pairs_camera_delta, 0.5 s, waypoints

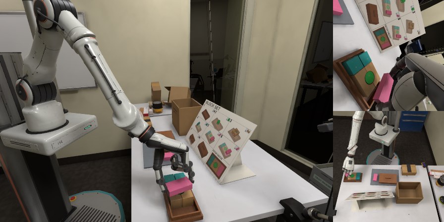R 40 255 584, 21 97 -14, 93 -15 35, 56, tips 21 15 177, 21 120 178, 9 64 89, -14 60 80, -31 59 72. Camera 1295, -4 -94 -34

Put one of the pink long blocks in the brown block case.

position x=+20 y=+34 z=-20 rotation rx=+2.4 ry=+9.7 rz=+4.0 grip=-15 thumb thumb_x=+1 thumb_y=+19 thumb_z=-2 index index_x=+2 index_y=-19 index_z=-2 middle middle_x=+0 middle_y=+0 middle_z=+0 ring ring_x=-1 ring_y=+0 ring_z=+0 little little_x=+1 little_y=+0 little_z=+0
